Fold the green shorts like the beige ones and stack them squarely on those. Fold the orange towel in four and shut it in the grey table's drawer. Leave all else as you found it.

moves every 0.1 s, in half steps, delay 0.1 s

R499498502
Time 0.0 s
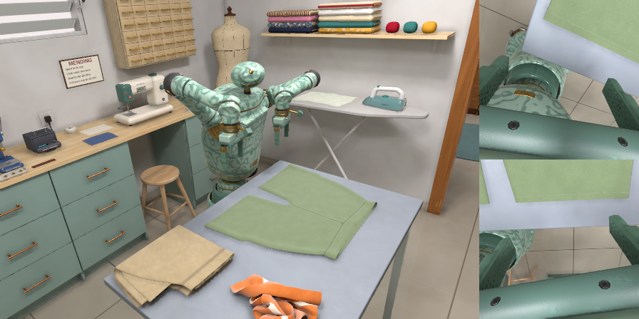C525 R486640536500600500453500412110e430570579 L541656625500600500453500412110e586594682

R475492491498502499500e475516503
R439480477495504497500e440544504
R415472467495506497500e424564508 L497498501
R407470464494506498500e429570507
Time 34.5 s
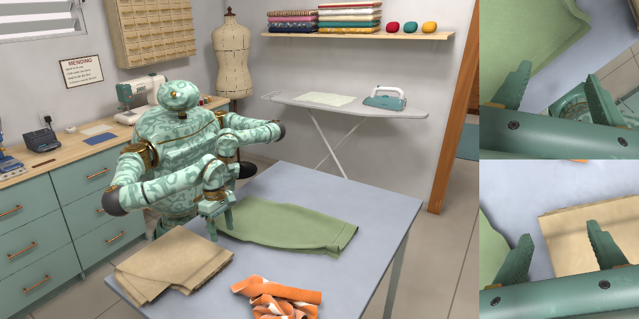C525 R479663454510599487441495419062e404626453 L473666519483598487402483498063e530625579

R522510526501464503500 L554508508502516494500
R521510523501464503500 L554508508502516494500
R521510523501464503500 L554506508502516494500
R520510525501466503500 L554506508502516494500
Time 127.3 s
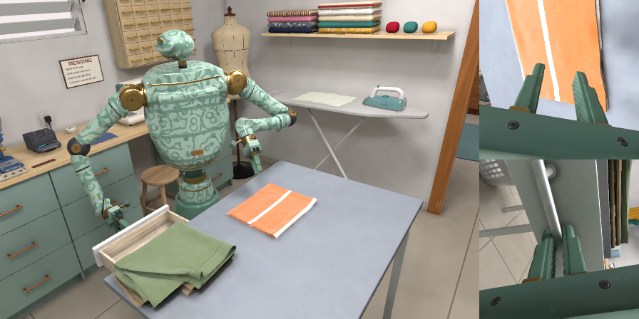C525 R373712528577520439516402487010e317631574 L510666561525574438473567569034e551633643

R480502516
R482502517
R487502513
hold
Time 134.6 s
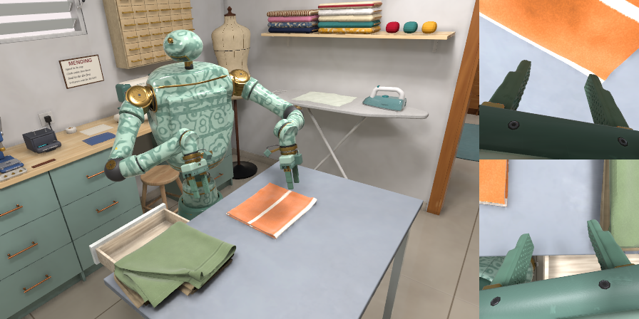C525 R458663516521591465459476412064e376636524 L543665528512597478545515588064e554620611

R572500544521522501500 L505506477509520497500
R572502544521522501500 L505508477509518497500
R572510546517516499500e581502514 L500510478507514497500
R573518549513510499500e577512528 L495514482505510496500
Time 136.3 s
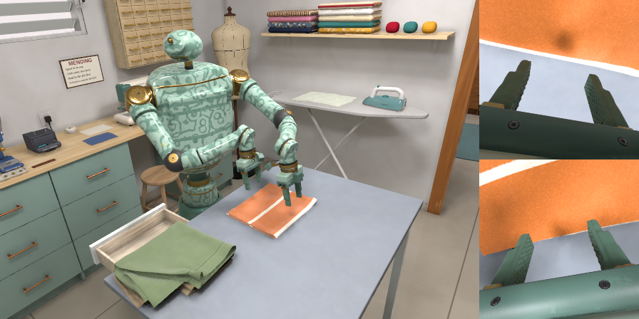C525 R505674546513598488435500424064e429637540 L541674515513598488565500576064e541619594

R501500498
hold
hold
hold
R499524502 L497524501
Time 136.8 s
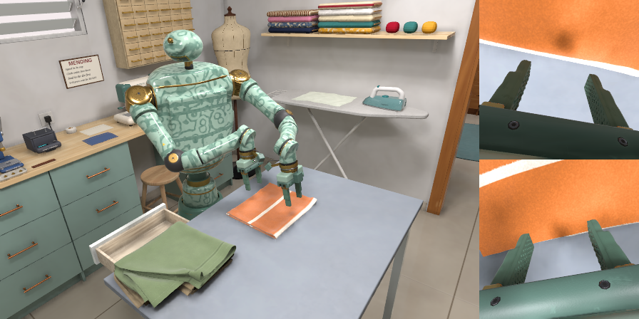C525 R505674546513598488435500424064e429637540 L541674515513598488565500576064e541619594

R498550503 L497548501
R496560502 L496560502
R497556501 L496558502
R497544501 L499544502
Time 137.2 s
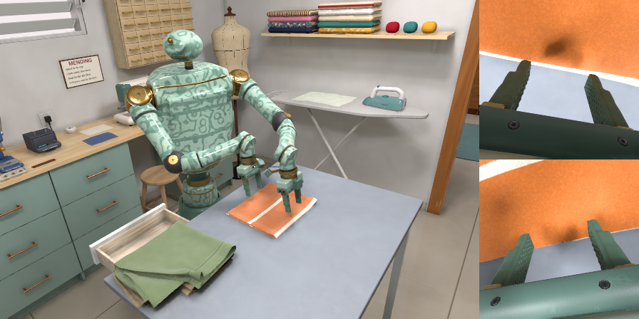C525 R505684546513599488435500424064e427641542 L541684515513599489565500576064e538623594

R499528502 L499528502
R499520502 L500518500
R499518502 L500516500
L499510502
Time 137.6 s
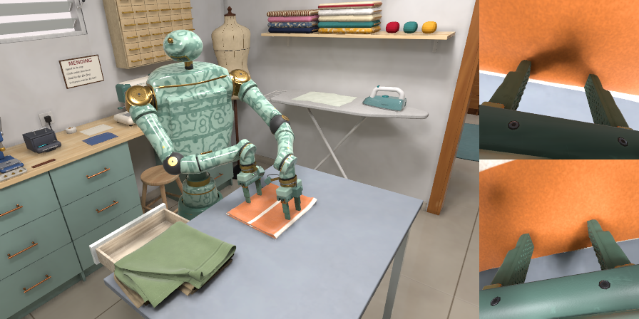C525 R505690546513598488435500424064e426642543 L541690515513599489565500576064e536625593

R499504502 L499506502
hold
hold
R500504500500500500490 L499506502500500500490
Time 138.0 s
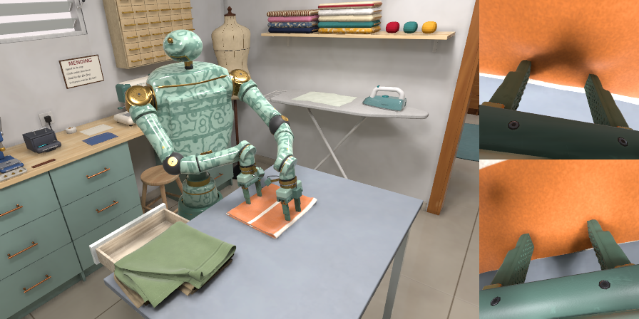C525 R505691546513598488435500424064e426642543 L541691515513598488565500576064e536625593

R500506500502500501490 L499506502500500500490
R499506502502500501490 L502506501501500498490
R500504500500500500490 L502506501501500498490
R498504499500500500503 L501506503502500501503
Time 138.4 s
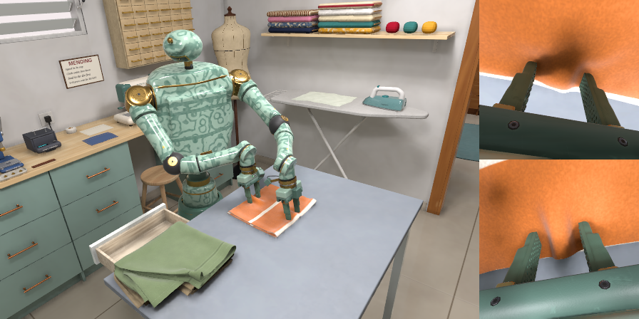C525 R505691547513598489435500424045e426642543 L541691515513598488565500576045e536625593

L501506503
hold
R500506500500500500490 L500506500500500500490
R500506500500500500490 L500506500500500500490
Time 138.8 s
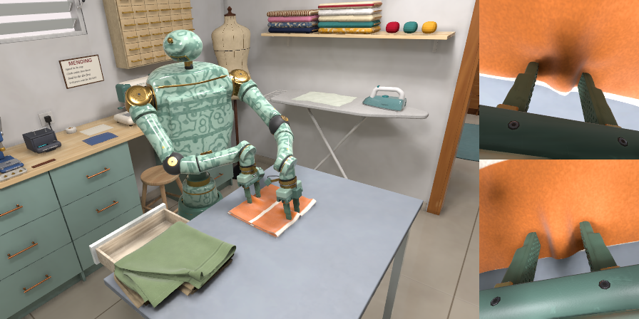C525 R505691546513598489435500424047e426642543 L541691515513598488565500576048e536625593

R500504500500500500490 L501506503501500498490
hold
R498506499500500500504
L502506501500500500509
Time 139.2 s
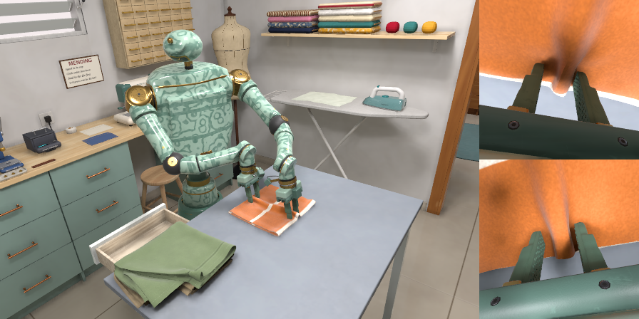C525 R505691546514598488435500424036e426642543 L541691515513598488565500576031e536625593

R499504502500500500490
R499504502502500501490 L501506503502500501496
R498506499502500501490
hold
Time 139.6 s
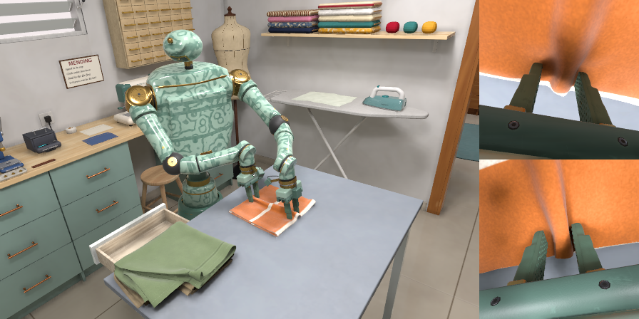C525 R505691547514598489435500424030e426642543 L541691515513598488565500576038e536625593

hold
L500506500
R498504499499500502490 L500504500500500500490
R498504499499500502490 L500504500500500500490
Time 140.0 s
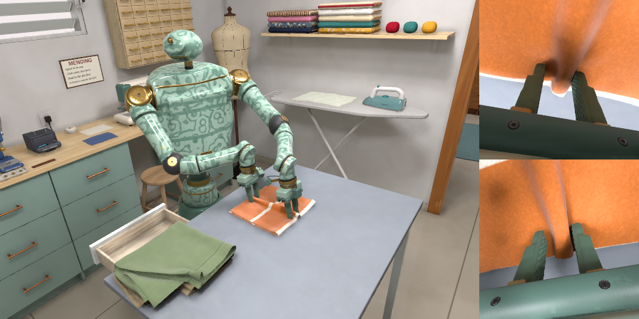C525 R505691547514598489435501424030e426642543 L541691515513598488565500576023e536625593

hold
R500506500500500500503
R500506500500500500492 L501506503500500500490
R499504502500500500490 L501506503500500500490
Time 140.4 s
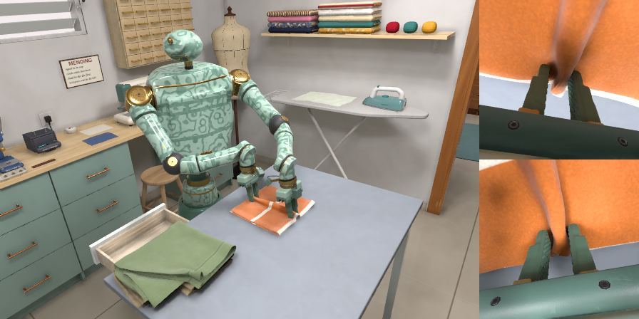C525 R505691546513598489435500424019e426642543 L541691515513598488565500576015e536625593

R497504501500500500495
hold
hold
R500504500502500501492 L502504501500500500492
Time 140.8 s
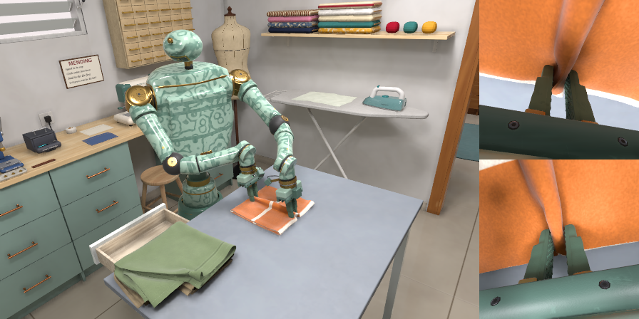C525 R505691546514598488435500424015e426642543 L541691515513598488566501576015e536625593

R500504500502500501492 L501504503500500500492
R499504502499500502497
L502506501
hold
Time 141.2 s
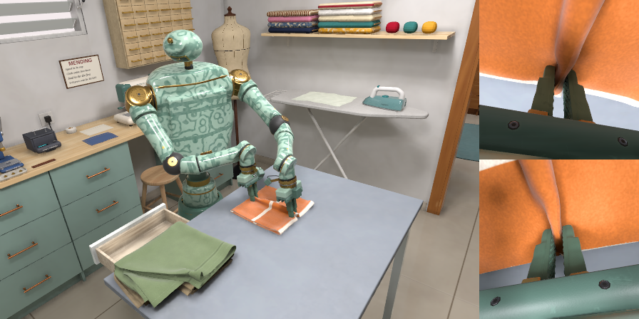C525 R505691546513598488435500424010e426642543 L541691515513598488566501575012e536625594

L502504501503500499504
R497506501502500501495 L502506501501500498490
L502506501500498500500
R499504502502500501495 L501504503500498500495
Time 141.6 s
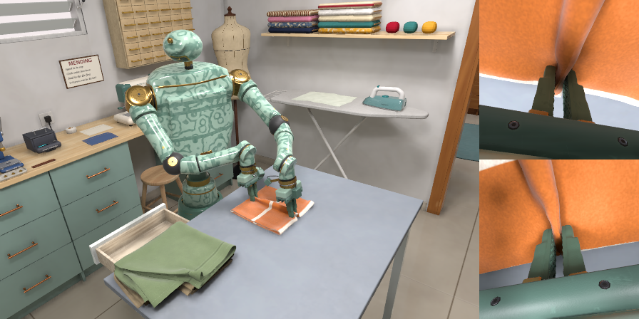C525 R505691546513598488435500424009e426642543 L541691515513598488566500575011e536625593

R499504502500500500495 L502504501500500500495
L502506501500500500494
hold
hold
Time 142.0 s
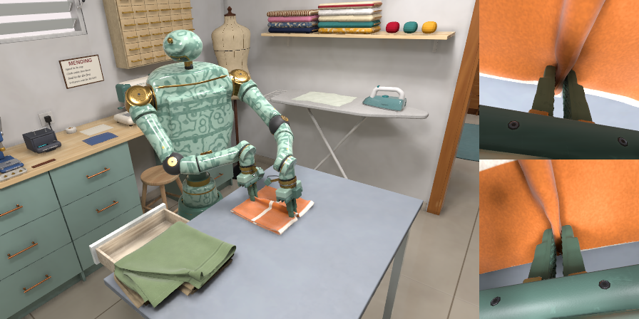C525 R505691546514598488435500424009e426642543 L541691515513598488566501575011e536625593

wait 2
R498486499 L501486503
R498466499 L501468503
R500458500 L502460501
R499456502 L500458500
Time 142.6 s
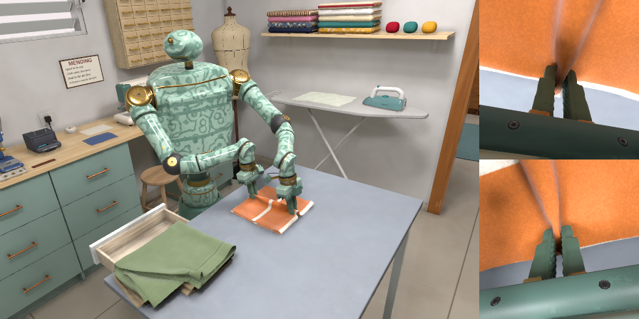C525 R505687546514598488435500424008e426642543 L541687515513598488565500576011e538625594

R499450502 L497450501
R497442501 L497440501
R497436501 L497436501
R497434501 L496434500
